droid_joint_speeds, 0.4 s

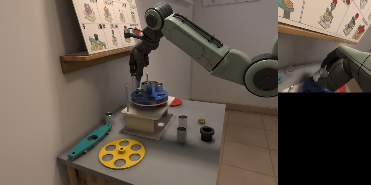R joints 21 22 104 -24 -88 38, 632 -290 222, 14 -5 -99, 42 -90 10, 28, tips 20 34 148, 30 81 149, 8 80 149, -14 52 67. Torso joints 657. Camera 500 439 397, 17 -93 -32, -99 -15 -6

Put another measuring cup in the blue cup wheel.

[0.04, 0.11, -0.19, 0.10, -0.13, -0.26, 0.89, 0.000, 0.000, 0.000, 0.000, 0.000, 0.000, 0.000, 0.000, 0.000, 0.000, 0.000, 0.000, 0.000]
